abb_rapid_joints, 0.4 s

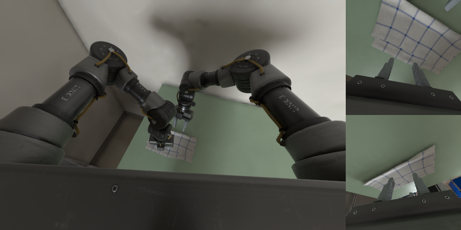R joints 85 -2 -125 72 -53 34 17, 436 -18 874, -47 13 -87, -46 -88 12, 50. L joints 86 -1 -125 120 -61 -18 25, 314 66 875, -3 1 -100, -4 -100 -1, 50. Torso joints 832. Base. Head 3 58. Camera 119 4 1513, 53 3 -85, 5 -100 0
T_ROB_R: MoveAbsJ [84.6,-1.8,-125.3,72.2,-52.9,34.2,17.5], vmax, fine, tool0;
T_ROB_R: g_MoveTo 49.7;
T_ROB_L: MoveAbsJ [86.0,-1.1,-124.9,120.1,-60.6,-18.3,24.8], vmax, fine, tool0;
T_ROB_L: g_MoveTo 49.9;
Set_torso [831.8];
Set_base [0.0,0.0,0.0];
Set_head [2.9,58.0];

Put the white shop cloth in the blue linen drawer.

T_ROB_R: MoveAbsJ [81.9,-7.3,-130.3,64.7,-48.6,37.9,5.8], vmax, fine, tool0;
T_ROB_L: MoveAbsJ [82.0,-6.5,-127.9,117.0,-59.6,-23.2,15.6], vmax, fine, tool0;
Set_base [0.1,0.0,0.0];
Set_head [2.8,58.0];
